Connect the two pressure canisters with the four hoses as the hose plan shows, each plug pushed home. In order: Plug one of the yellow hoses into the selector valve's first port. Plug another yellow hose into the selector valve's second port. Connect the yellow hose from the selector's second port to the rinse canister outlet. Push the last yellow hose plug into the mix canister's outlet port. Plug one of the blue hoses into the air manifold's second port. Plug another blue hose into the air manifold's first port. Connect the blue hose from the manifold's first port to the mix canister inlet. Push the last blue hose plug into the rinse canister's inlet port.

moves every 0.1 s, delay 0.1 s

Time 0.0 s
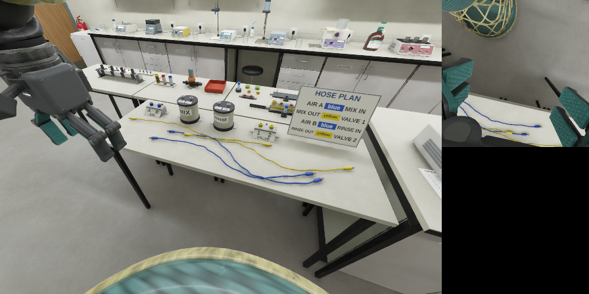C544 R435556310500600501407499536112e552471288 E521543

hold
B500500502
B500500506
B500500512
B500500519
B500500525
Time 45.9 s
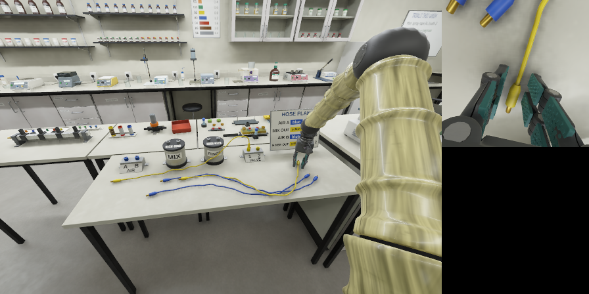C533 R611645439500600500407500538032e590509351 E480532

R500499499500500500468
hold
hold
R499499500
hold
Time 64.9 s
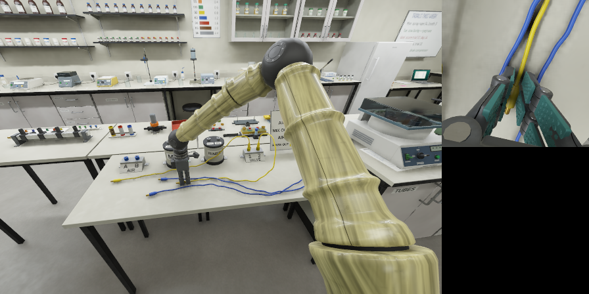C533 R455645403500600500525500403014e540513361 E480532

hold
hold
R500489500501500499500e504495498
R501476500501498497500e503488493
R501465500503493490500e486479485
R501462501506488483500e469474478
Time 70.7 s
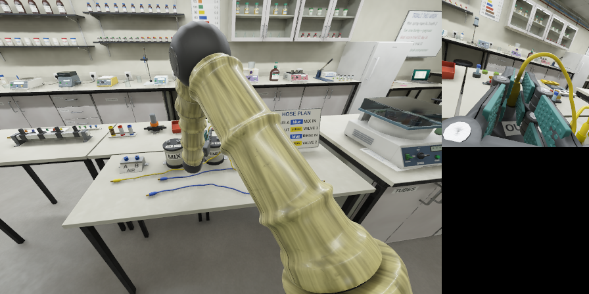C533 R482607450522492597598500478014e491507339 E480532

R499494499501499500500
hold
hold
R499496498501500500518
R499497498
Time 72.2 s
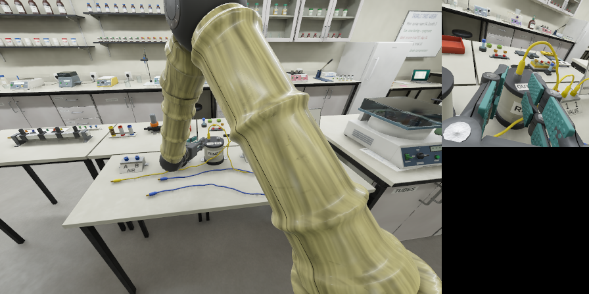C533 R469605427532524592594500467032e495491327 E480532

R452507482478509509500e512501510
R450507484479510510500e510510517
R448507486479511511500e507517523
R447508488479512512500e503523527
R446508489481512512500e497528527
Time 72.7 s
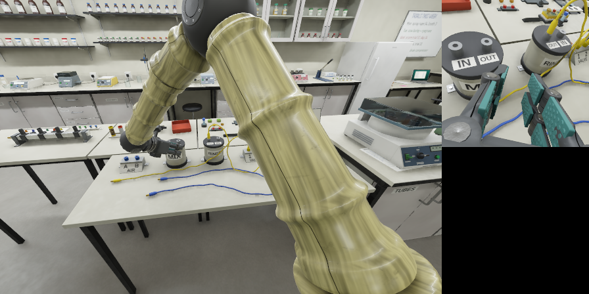C533 R443608417539563567586500449032e500494332 E480532

R446509490482513513500e492533526
R444509490483514513500e487537524
R443509491484514514500e483539521
R442511491486515515500e480541518
R442511491487516515500e477542515
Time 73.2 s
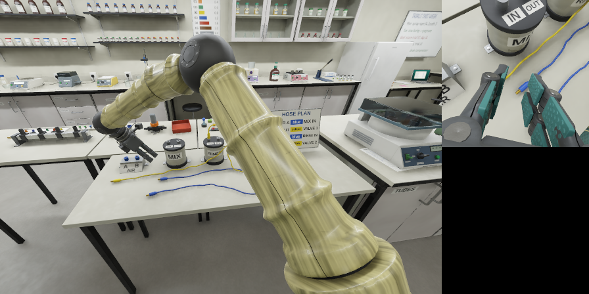C533 R412613411534588533570500429032e494511345 E480532

R442512491489517515500e474543511
R441514492490518515500
R442519493491518515500
R447523495493519515500
R461530498495517513500
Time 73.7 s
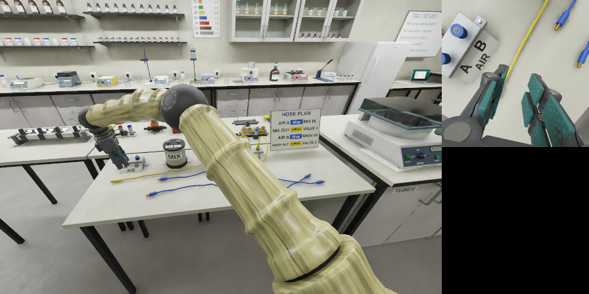C533 R381621407514599506543499410032e479536349 E480532

R477533503497514511500
R489529505499510508500
R496521505500506505500
R499510502
R500503501500501501500
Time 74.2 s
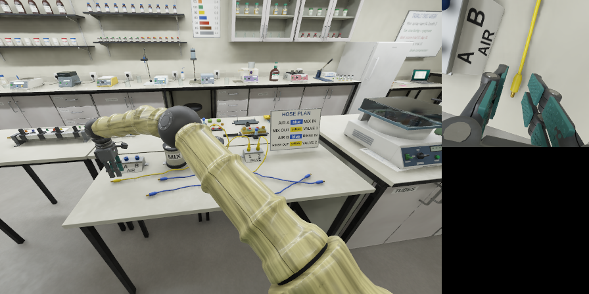C533 R372635408501600500525500403032e474549351 E480532

hold
R501500501
R501500500
hold
R501503499e503503503
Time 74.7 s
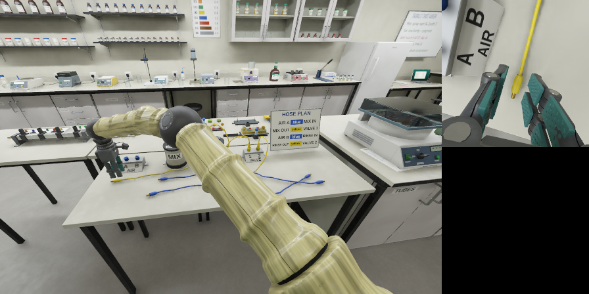C533 R372635408500600500524500403032e474550351 E480532

R501509497
R501515497
R501519497500499500500
R500518497
R500514499
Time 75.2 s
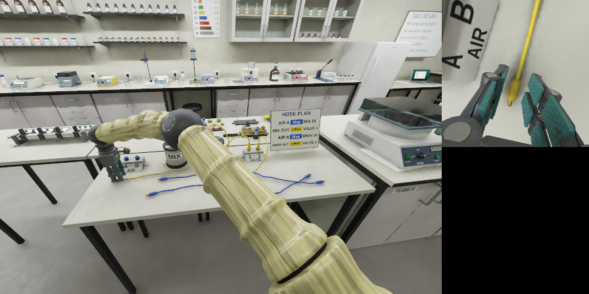C533 R372642407500600500525500403032e475552353 E480532

R500508499
R500503499
hold
hold
R500500500500500500468
hold
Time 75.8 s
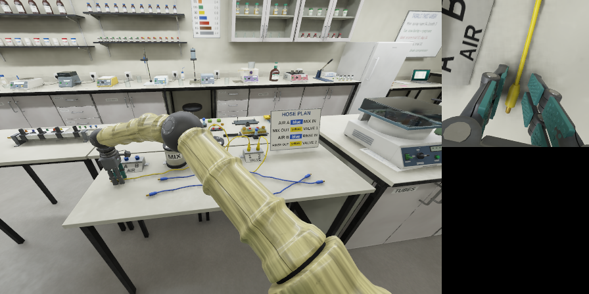C533 R372645407500600500525500403032e475554353 E480532

hold
hold
hold
hold
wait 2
R500488500
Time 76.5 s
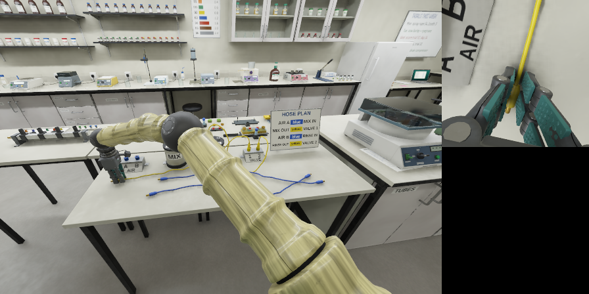C533 R372645407500600500525500403014e475554353 E480532

R500476499500498499500
R501462498502491495500
R503454498504484489500
R506449500506481486500e486481482
R511450501507481486500
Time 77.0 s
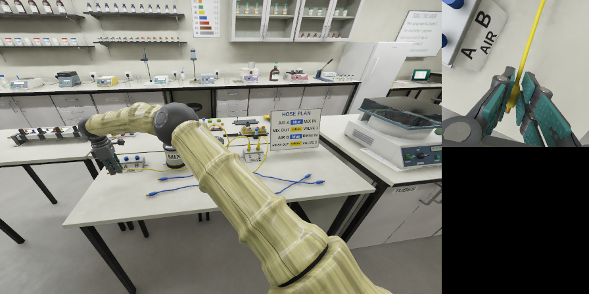C533 R373627406510599505541500409014e472547349 E480532

R522454506508481486500
R530459508510482485500
R537467510512483485500
R541474511513484485500e520457491
R544479513513485486500
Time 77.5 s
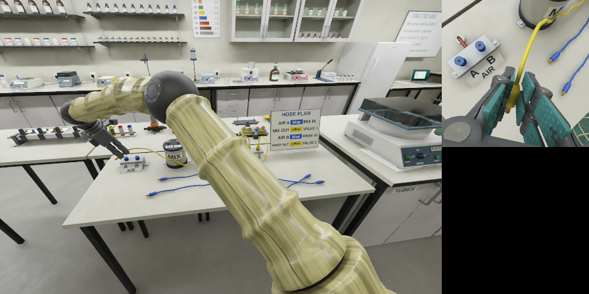C533 R388606410530590530569501428014e475527342 E480532

R545482514514485487500
R546484515516486487500
R546486514518487488500e516462479
R544489514519488489500e512467478
R544490515519489489500e507471476
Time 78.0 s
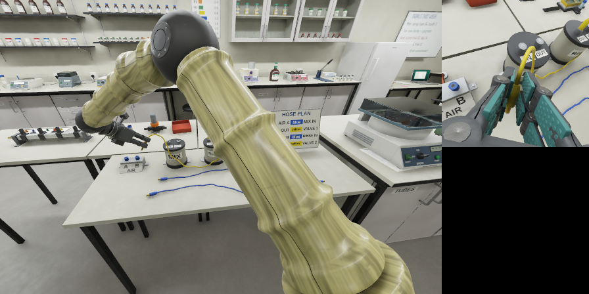C533 R413597418537567564586501449014e486505333 E480532

R542490517519490490500e509478484
R540491517520490491500e510486492
R538494521521490491500e511494501
R534496525522491492500e507502508
R524501529522492493500e497513513
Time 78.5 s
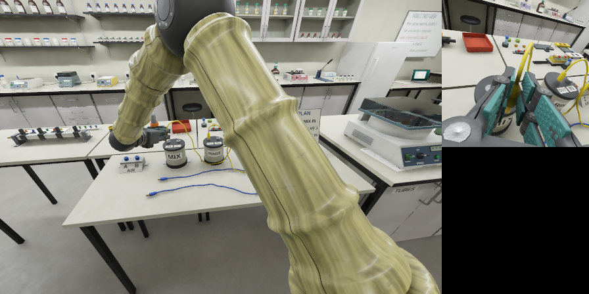C533 R435592428531531590595500468014e491494327 E480532

R512507531521493494500e494525522
R502510528517494495500e491529522
R499509524513496497500e487526515
R499506517508498498500
R498504511
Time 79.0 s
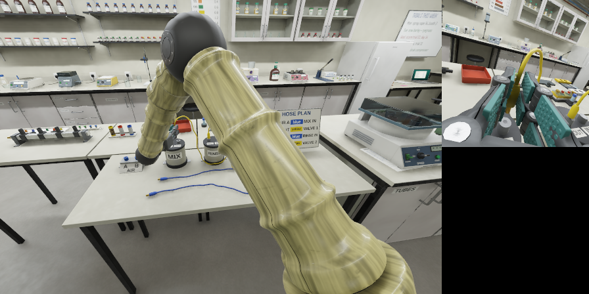C533 R440595443522499598598500478014e489505336 E480532

R499503506
hold
hold
hold
R499499499
hold
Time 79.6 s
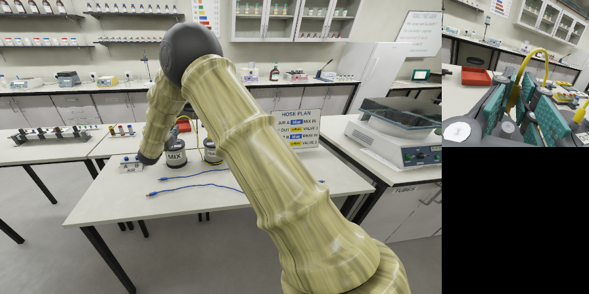C533 R439596445522498598598500478014e487508337 E480532

R503503499
R507508498
R507510498
R503510498
R500508499e500506505
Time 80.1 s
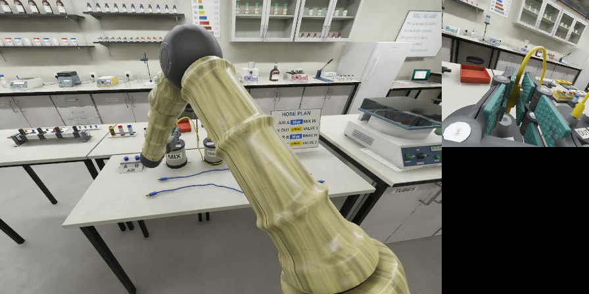C533 R441600445522498598598500478014e487508338 E480532

R500506500
R501505500
R500505499
R499505499
R500505500
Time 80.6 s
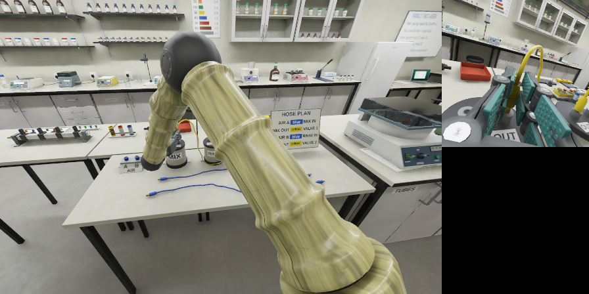C533 R441603445522498598598500478014e487511339 E480532

R500505500
hold
hold
R500502500
R500507500
R500513500
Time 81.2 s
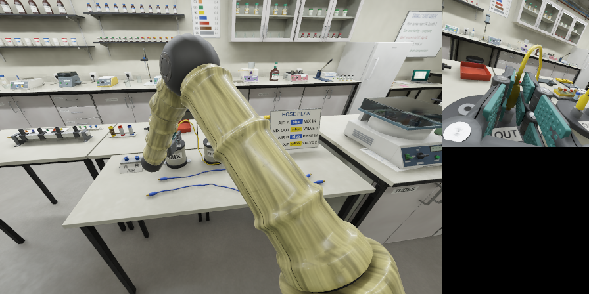C533 R441604445522498598598500478014e486512340 E480532

R500519500e496512507
R500525500e497515509
R500525500
R500522500
R500513500
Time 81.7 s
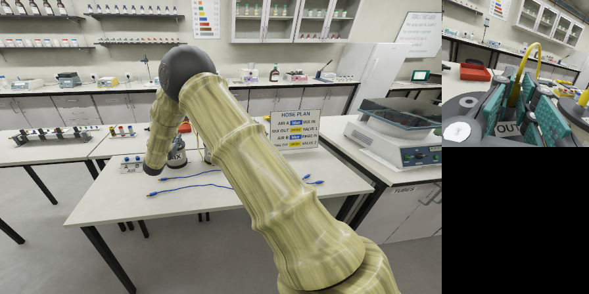C532 R441608446522494597598501478014e484517343 E480532

R500502500
R500498500
R500496500
R500495499
Re504498502
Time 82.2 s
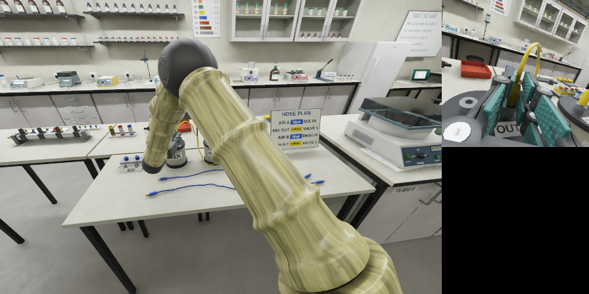C533 R441607445522498598598500478014e485513340 E480532

hold
R499496499
R499496499501500500518
hold
R500500498
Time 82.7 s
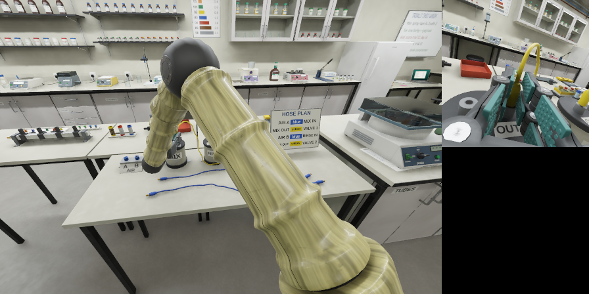C533 R441606445522498598598500478019e486513340 E480532

R500504499
R500503498
R499498489e508497503
R496495480499501500500e514494506
R496496475494507502500e510493502
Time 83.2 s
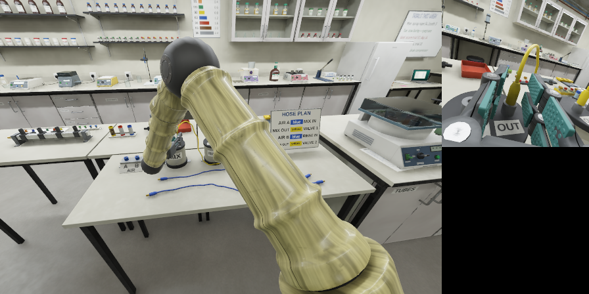C533 R441606442522497598598500478032e487513341 E480532

R495498474490513503500e504494498
R494498474487517504500e503496499
R495499476485519506500e505499502
R496501478484519508500e506502506
R495502478484519509500e507504508
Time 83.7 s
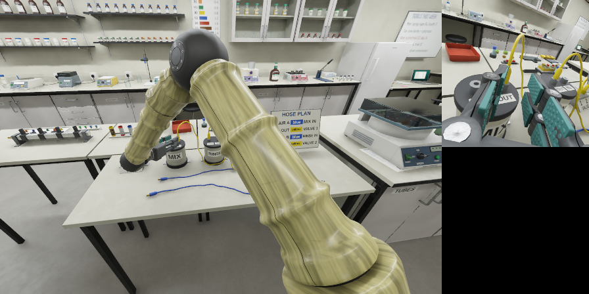C533 R438605429543518588590500456032e491510342 E480532

R494503478485518510500e508506510
R493506478485517512500e505505506
R493510480485517514500e505506507
R493513482486517514500e509511513
R494517486486516515500e515515519
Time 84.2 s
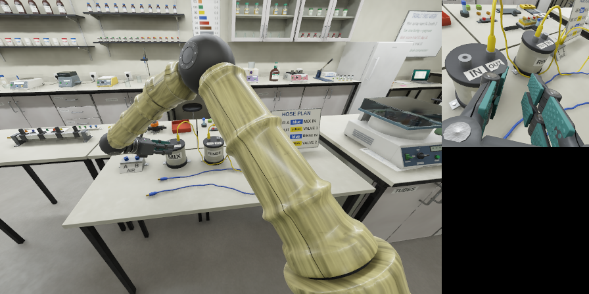C533 R435607417561551561570501429032e494512345 E480532

R493520490487515517500e518517521
R494521492488515518500e521517521
R495520493488514519500e525516522
R496521495489513520500e531515522
R497521497490513521500e534516522
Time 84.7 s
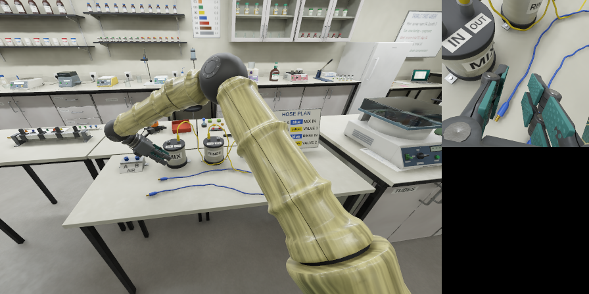C533 R432617411552580529548500412032e504521356 E480532

R498521497491513522500e538516522
R498521498492512522500
R498521499492511523500
R498520499493510523500
R499518499495508518500
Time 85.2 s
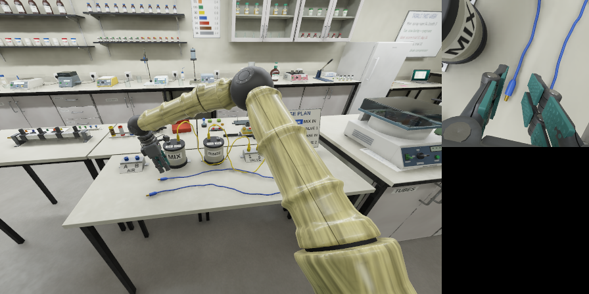C533 R430629410520598506527500404032e524529367 E480532

R499515499497506513500e527514510
R499509499e516510506
hold
R500500500500500501500
hold
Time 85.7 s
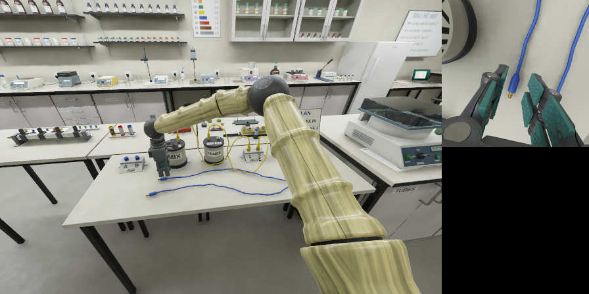C533 R430635410501600500519500402032e535534371 E480532

R500500500
R500501500
R499506499
R499512498
R499517499
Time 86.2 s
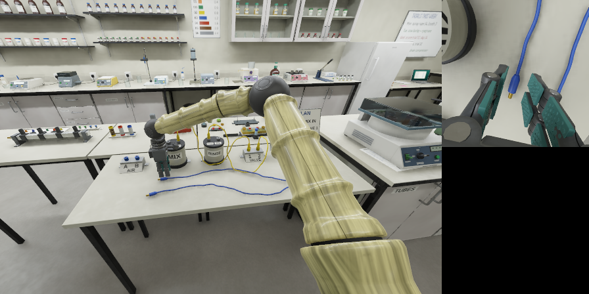C533 R430636410500600500519500402032e536535371 E480532

R499519500
R500516500
R500510500
R500504499
R500501499
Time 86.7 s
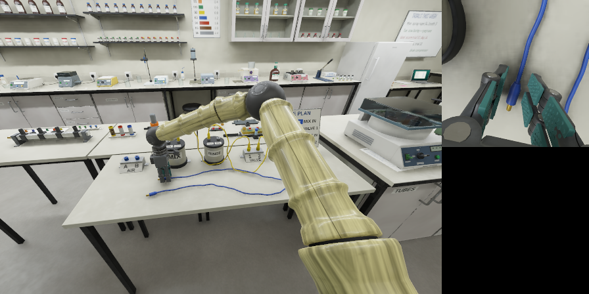C533 R430645410500600500519500402032e534539372 E480532

R501500500
hold
R500500500500500500468
hold
hold
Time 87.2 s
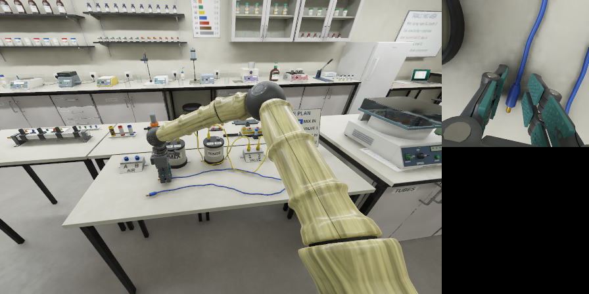C533 R430645410500600500519500402031e534539372 E480532

hold
hold
hold
R500489500e503498500
R499478500500499498500e502492497
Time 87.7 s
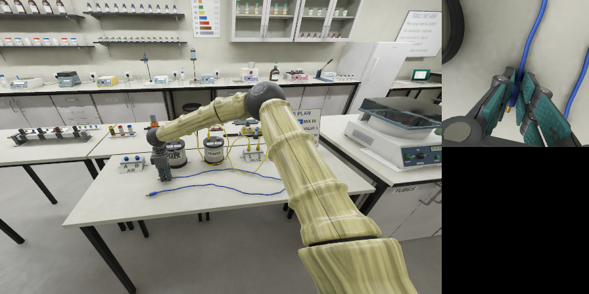C533 R430645410500600500519500402014e534539372 E480532

R498473501502493492500e485485492
R494474502504486485500e467484488
R488477504506483482500e455486485
R484480506508483481500e450489483
R481482508509483482500
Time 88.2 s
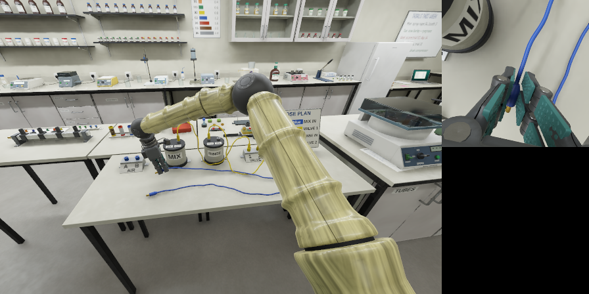C533 R427631411520598508538500408014e523532368 E480532

R479485509510483483500
R477488509511483483500
R475489509512483484500
R475489509513483485500
R475489509514483486500e462500478
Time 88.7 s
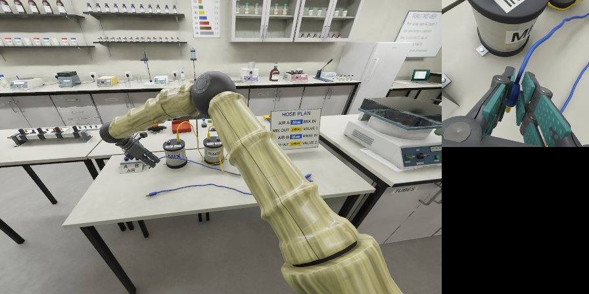C533 R415624416542583536565500424014e497530357 E480532

R475489510515482487500e466500479
R475491510516482487500e468499478
R475491510517483488500
R475491509517483490500
R475491510517482491500e484504489
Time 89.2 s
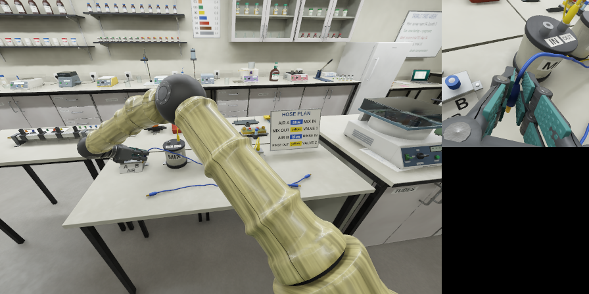C533 R402619422543558570585500448014e478530346 E480532

R475491511518482492500e493512501
R476493513519482493500e497515506
R474494513519482494500e497516506
R474496513520482495500e496517505
R477499514519483497500e498519507
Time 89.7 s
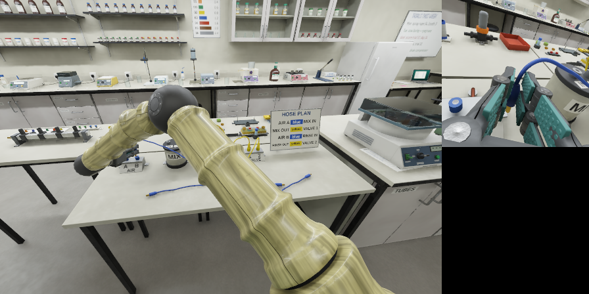C533 R388614428522525594597500477014e473535345 E480532

R483504517518484498500e498519507
R490508518515487498500e496517504
R494509515509492499500
R497508510503496500500
R499504505
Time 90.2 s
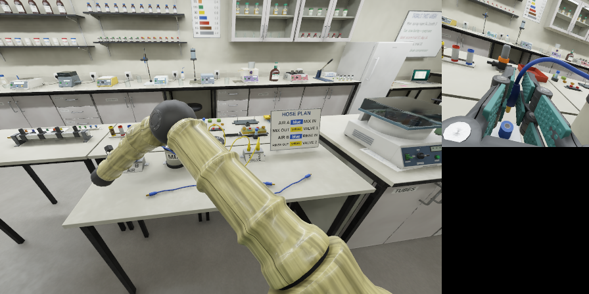C533 R381617437502500600600500498014e471544347 E480532

hold
hold
hold
R504505498
R508509496
R506510497
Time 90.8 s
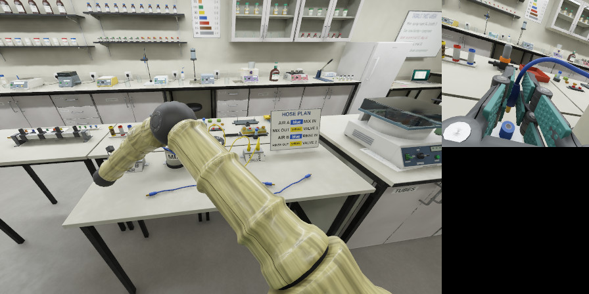C533 R382618437501500600600500499014e471545348 E480532

R502510498
R500509499
R500506500e500507503
R500505500
R500505500
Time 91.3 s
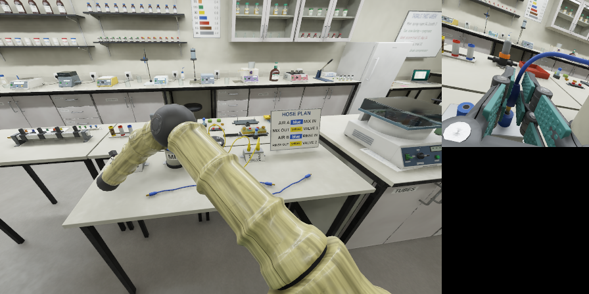C533 R383623437501500600600500499014e471548348 E480532

R500504499
R500505499
hold
hold
hold
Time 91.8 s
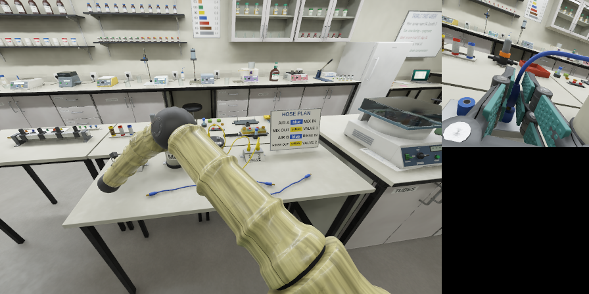C533 R383625436501500600600500499014e471549348 E480532

R500507499
R500514499
R500522499e497516503
R500529500e497520504
R500528500e498516503
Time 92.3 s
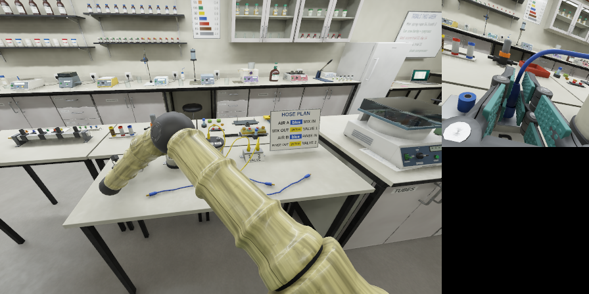C533 R383628437501497600600501499014e469553349 E480532

R500526500
R500515500
R500504500
R500500500
R500497500
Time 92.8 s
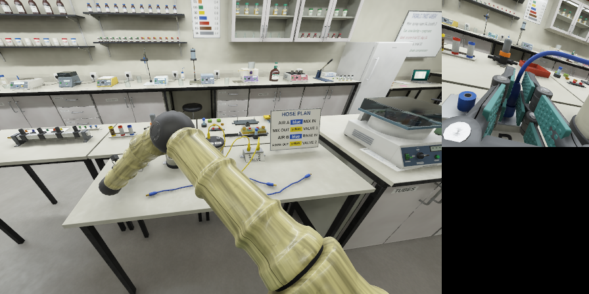C533 R383628436501498600600500499014e469552348 E480532

Re503498503
R499497499
hold
hold
R499498498500500500518
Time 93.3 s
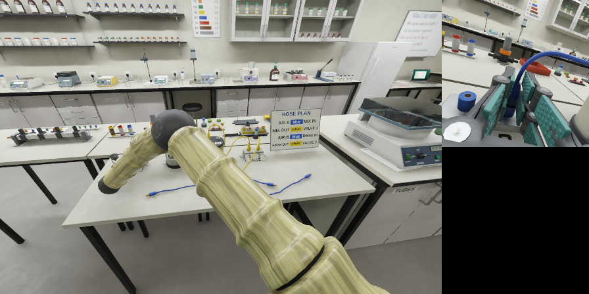C533 R383628436501500600600500499014e470551349 E480532

R499499498
hold
R500501498
R502497490
R501493480499500500500
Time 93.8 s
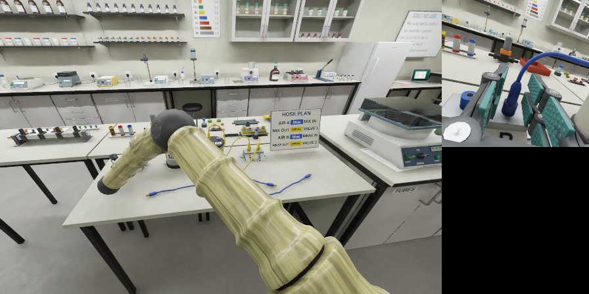C533 R383628435501500600600500499032e470551348 E480532

R500492475492501500500e508480499
R500494474484502500500e517476504
R502495477478502501500e522475507
R503496478475503501500e524478509
R503496477474504501500e525484511
